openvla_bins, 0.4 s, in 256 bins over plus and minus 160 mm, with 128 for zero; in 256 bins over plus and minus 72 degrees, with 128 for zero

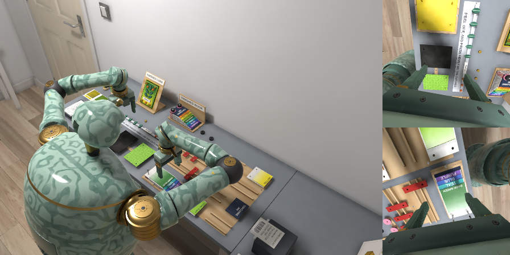R -93 175 1321, 0 75 67, -72 46 -52, 88. L -313 -62 1467, 0 74 67, 77 -43 47, 88. Base. Camera 1096, 0 -74 -67

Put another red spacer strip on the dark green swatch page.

188 122 152 127 123 123 203 128 128 128 128 128 128 203 128 128 128
